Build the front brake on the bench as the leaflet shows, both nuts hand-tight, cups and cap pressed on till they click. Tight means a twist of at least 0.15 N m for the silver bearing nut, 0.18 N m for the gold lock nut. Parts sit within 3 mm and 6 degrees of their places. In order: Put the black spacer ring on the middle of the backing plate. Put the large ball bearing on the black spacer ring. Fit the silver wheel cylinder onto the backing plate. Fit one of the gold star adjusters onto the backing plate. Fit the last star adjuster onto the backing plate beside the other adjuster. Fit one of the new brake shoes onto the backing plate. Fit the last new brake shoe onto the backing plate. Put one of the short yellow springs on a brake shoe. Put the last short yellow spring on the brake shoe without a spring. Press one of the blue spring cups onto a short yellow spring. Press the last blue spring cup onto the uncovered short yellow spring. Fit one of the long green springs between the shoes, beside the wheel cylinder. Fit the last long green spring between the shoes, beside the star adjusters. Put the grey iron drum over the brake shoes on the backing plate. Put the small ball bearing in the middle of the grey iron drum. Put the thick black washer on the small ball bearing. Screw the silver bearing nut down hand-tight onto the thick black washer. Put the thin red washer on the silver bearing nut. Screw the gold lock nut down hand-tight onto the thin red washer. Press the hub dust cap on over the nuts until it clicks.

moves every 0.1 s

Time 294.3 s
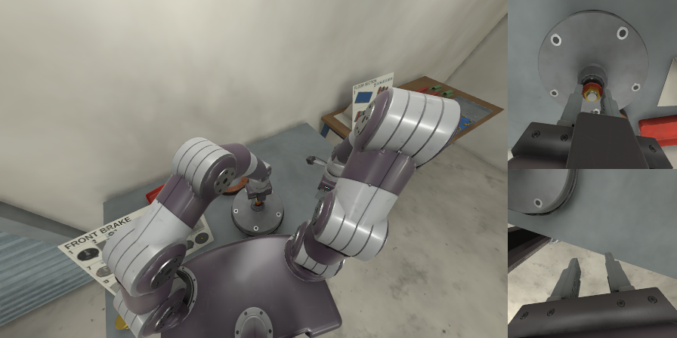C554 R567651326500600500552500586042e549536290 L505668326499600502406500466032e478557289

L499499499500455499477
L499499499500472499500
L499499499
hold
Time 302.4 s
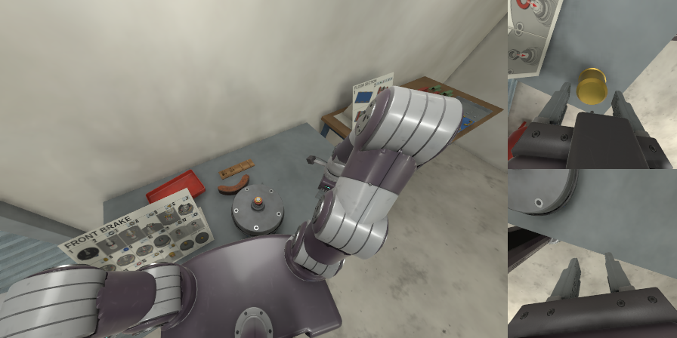C554 R567650326500600500552500586042e550535291 L385698227500600500575500434071e394571230

Re501500502 L501516501e501516501
L501508500
hold
L500500500
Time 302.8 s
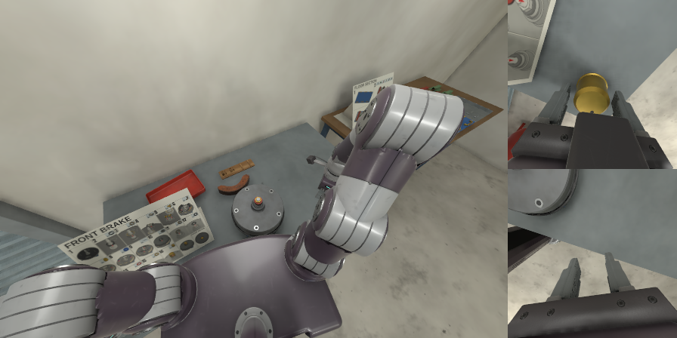C554 R567650326500600500552500586042e550535291 L385702228500600500575500434071e394575230

hold
L500500500500500500466
hold
hold
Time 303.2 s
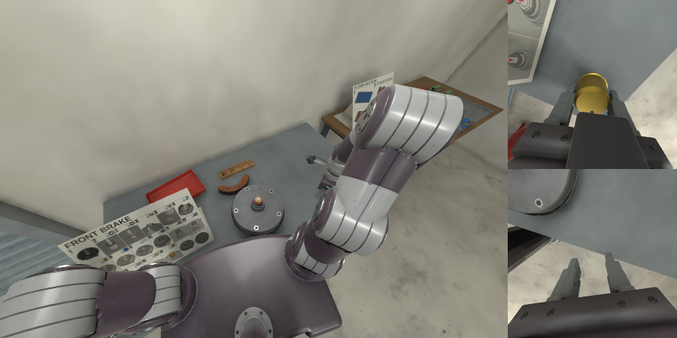C554 R567650326500600500552500586042e550535291 L385702228500600500575500434054e394576230

hold
L500498500
L501494500
L501487500
Re500500500 L501475500e501476501
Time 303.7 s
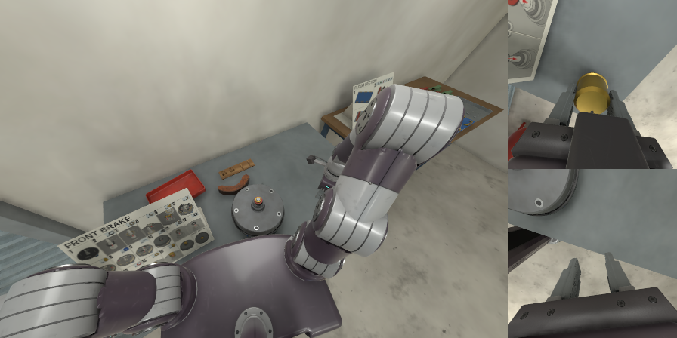C554 R568650326500600500552500586042e550535291 L385701228500600500575500434054e395573230

Re500500499 L500467500e499468500
L501477501e499478501
L501492501e499492501
Le499500501
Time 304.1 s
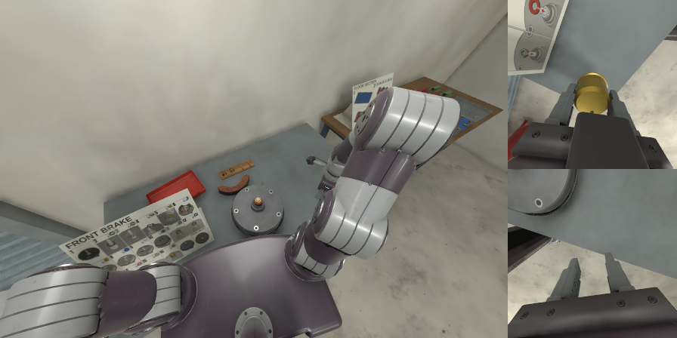C554 R567651326500600500552500586042e550536291 L385692228500600500575500434054e394565230

hold
L501497502
L504487513
L507477527
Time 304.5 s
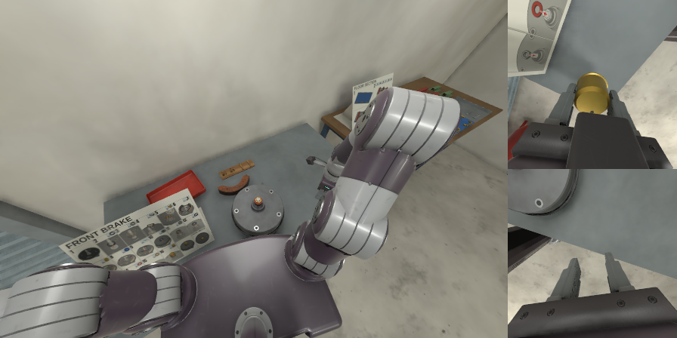C554 R568651326500600500552500586042e550536291 L385690230500600500575500434054e396563232

L509469538
Re500500499 L510466543e508467534
L511465545
L511466544
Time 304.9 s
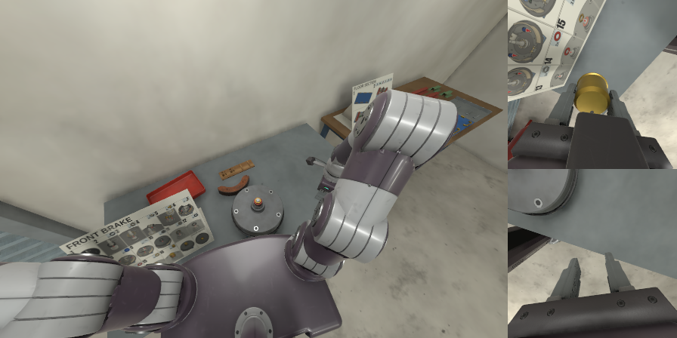C554 R567652326500600500552500586042e550537291 L389677246500600499575500434054e402551246

L510465544
L511464544501501500500
L512464544
L512464544
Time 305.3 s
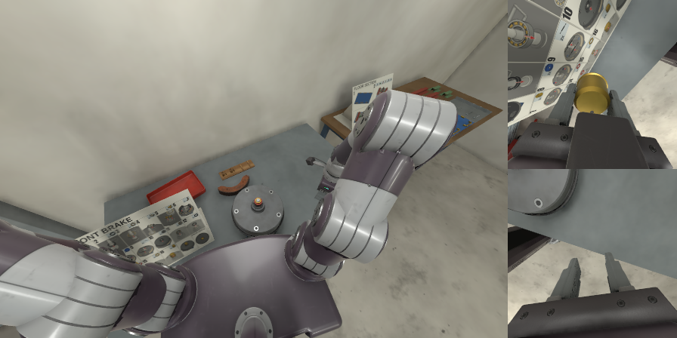C554 R567652326500600500552500586042e550537291 L393663264499600499575500434054e418540255

L511464545
L510465544502500498500
L510464544
L510464543
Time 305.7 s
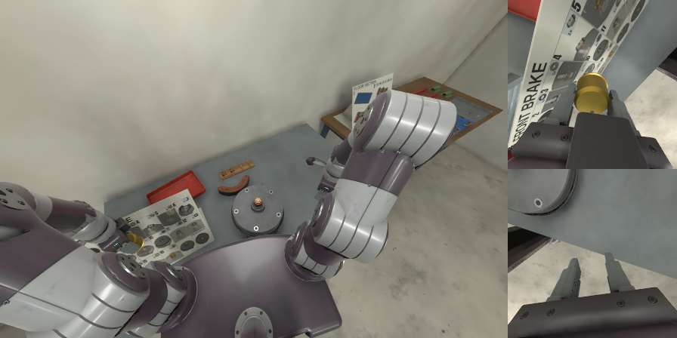C554 R567652326500600500552500586042e550537291 L398648282499600499575500434054e431534257

L512465543
L515467543
L523472542
L532479538
